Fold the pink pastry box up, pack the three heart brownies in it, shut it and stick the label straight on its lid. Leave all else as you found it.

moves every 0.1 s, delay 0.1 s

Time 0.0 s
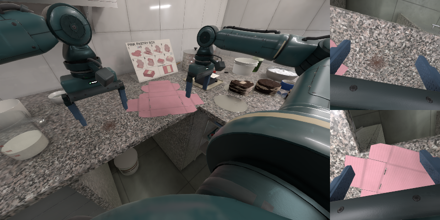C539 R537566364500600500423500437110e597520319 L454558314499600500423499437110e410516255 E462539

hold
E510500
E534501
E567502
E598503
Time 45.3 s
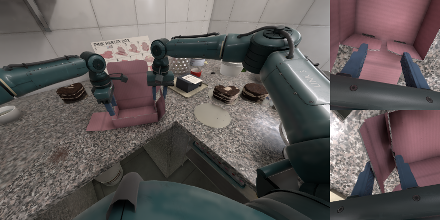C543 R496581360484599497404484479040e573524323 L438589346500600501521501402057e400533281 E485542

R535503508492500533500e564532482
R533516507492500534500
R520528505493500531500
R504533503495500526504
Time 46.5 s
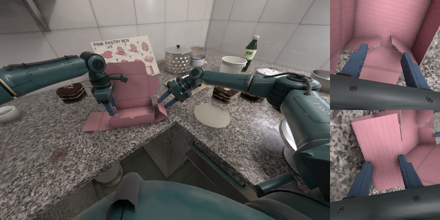C543 R494591360426566485436425486041e590545319 L438589346500600501521501402057e400533281 E485542

R477497499517510481500
R479502502519510481496
R486507504519509483500e468461504
R492510506519508486500
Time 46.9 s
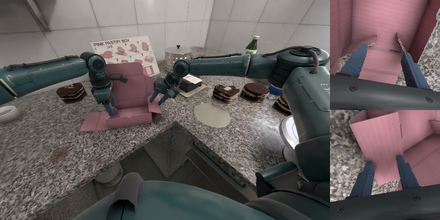C543 R486588360448584513415451481038e581527322 L437589346499600500521500402058e400533282 E485542

R494512507520507489500
R495514507520506491494
R498520508519505489500
R503526510519504485492
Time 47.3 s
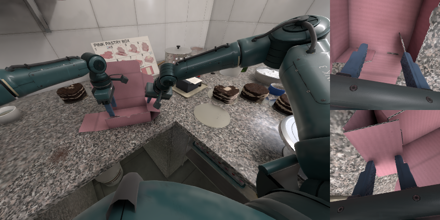C543 R483588363465583544406472479033e569515322 L438589346500600500521500402057e401533282 E485542

R505531514517503483500e467512508
R509537517514504483481e471520509
R499505506498500500500e501500500 L499505506499500500500
R492503497493497504511e504496498
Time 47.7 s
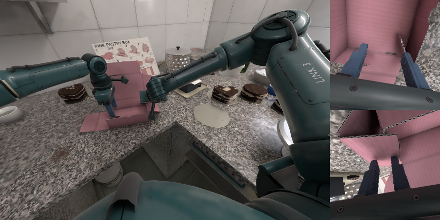C542 R483588366480569569403494478014e559515325 L438589347500600500521500402058e400533284 E485542

Re496501501
hold
hold
hold
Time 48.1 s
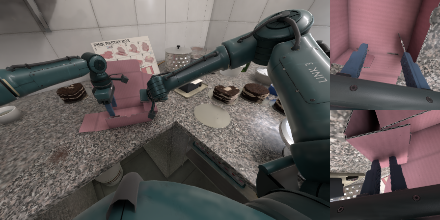C543 R481587363475572565404488476021e562514322 L438590346500600499521499402057e401533282 E485542

R500507500498500499496
R500508500
R501509500499500499500
L500502501
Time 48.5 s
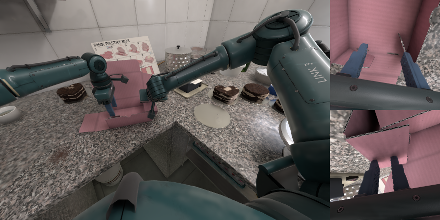C543 R481587364475572565404488476021e561514322 L438590346500600499521499402057e401533282 E485542

L500493501
L499484501500500500515
L492486501501498500500
L484494501501496500500
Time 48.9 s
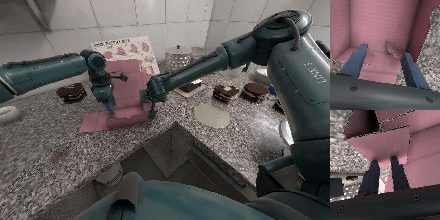C543 R481587363475571565404488476021e561514322 L438586346500600499521499402060e401532282 E485542

L480498501500495500500
L482498501500496500500
L489499501
hold
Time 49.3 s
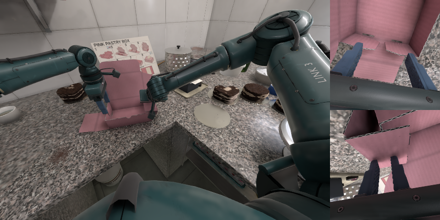C543 R481587363475571565404488476021e561514322 L430584346500600500528500404072e397531279 E485542

hold
hold
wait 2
L500502501
hold
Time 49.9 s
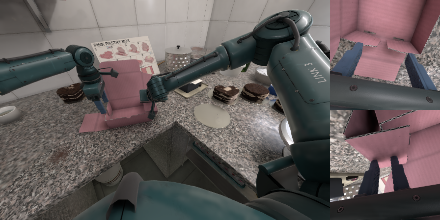C543 R481587363475571565404488476021e561514322 L430584346500600500527500404072e397531279 E485542

hold
hold
L498509501500499500504
L497517501
L497516501
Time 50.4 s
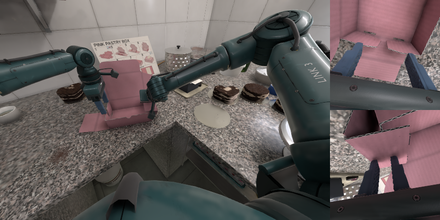C543 R481587363475571565404488476021e561514322 L430585346500600501528501404072e397532279 E485542

L499511501499500500488
L499510501
L499510501499500500481
L499509501
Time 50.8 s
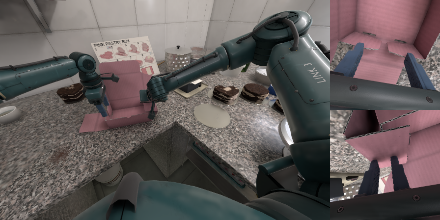C543 R481588364475571565404488476021e561515323 L429589346500600501528501404065e396534279 E485542

L499508502
L499508502
R501507501496499500506
R502504507488496507500
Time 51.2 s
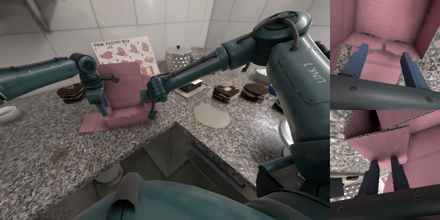C543 R481588364475572565404488476021e562515323 L429590346500600500528500404055e396534279 E485542

R505500512479493515513
R512499512475492519500e548522496 L499508502499500500500
R518500507473491522506e554543495
R522505505473489521500e547563495
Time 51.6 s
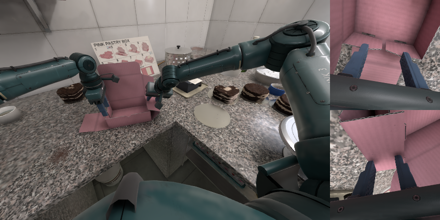C543 R484587366456580542410464474034e575520322 L429590346500600500528500404055e396534279 E485542

R525511505474487519500e532564494
R525515504476485517505e511549497 L499508501
R522518504477482515500
R515515502481483512500
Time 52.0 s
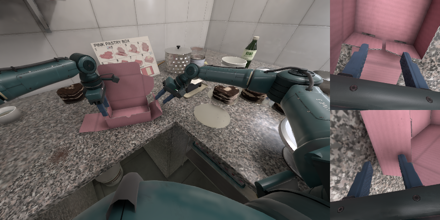C543 R496592369428569495433429480045e587549320 L429590346500600500528500404055e396534279 E485542

R506509500490490506500
hold
hold
R500501501500500500500
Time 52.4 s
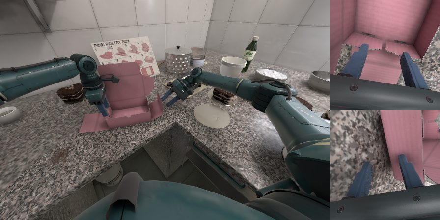C543 R499595369425561477441421482045e584553322 L429590346500600500528500404055e396534279 E485542

hold
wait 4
R500502501
hold
hold
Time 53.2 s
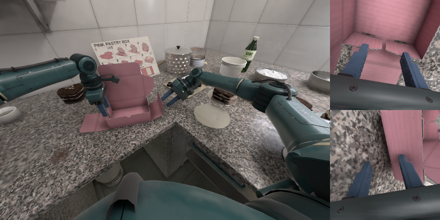C543 R499595369425561477441421482045e584553321 L429590346500600500528500404055e396534279 E485542

hold
L499508501499500500506
hold
hold
hold
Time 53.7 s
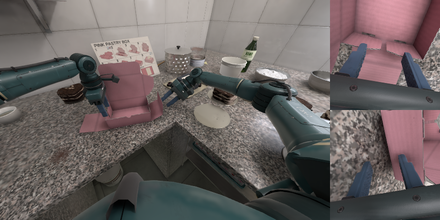C543 R499595369425561477441421482045e584553322 L429590346500600500528500404060e396534279 E485542

R496501500
R487502498500501500500
R479502496
R473501492499501501500
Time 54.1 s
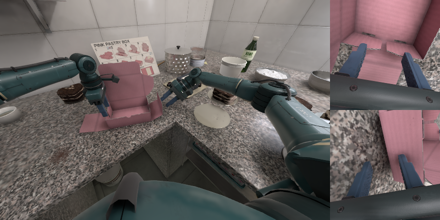C543 R496596368424561477441421482045e583553322 L429590346500600500528500404060e396534279 E485542

R473497490500500500500
R478491490501500495500e491486506
R481487493504502490496e492475506
R481489496511506485500 Le501499500
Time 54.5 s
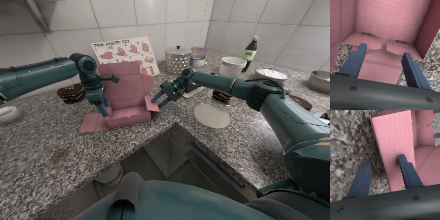C543 R486593364426563478439422483045e579551323 L429590346500600501528501404060e396534279 E485542

R483494499513508484500
R491497501508505491500
hold
hold
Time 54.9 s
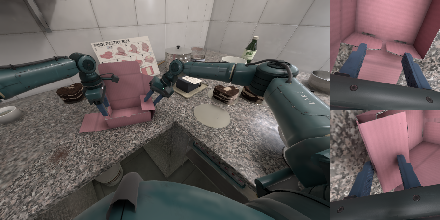C543 R479589362438578495424438478041e576538325 L429589346500600501528501404060e397533279 E485542

hold
R499502501
hold
hold
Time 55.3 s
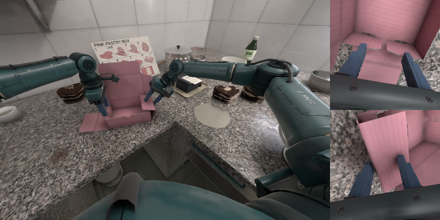C543 R479589362438578495425438478041e576538325 L429589346500600501528501404060e396533279 E485542

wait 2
R499502501
hold
R499502501
hold
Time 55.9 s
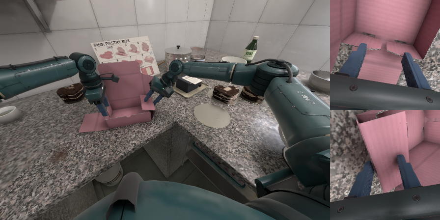C543 R479589362438578495425438478041e576539325 L429589346500600501528501404060e396533279 E485542

R499502501
R499502501500500499500
R493502502507503494500
R487501504515507487497
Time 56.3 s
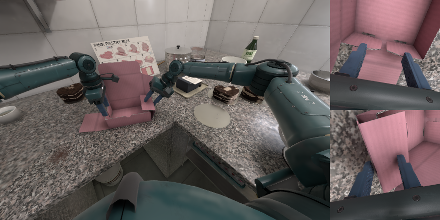C543 R479589362438578495424439478041e576539325 L429589346500600501528501404060e396533279 E485542

R487502505520509485500
R492505508521509486500 L499509500499500500500
R496507509521507489500
R497508509520506492500e478479498
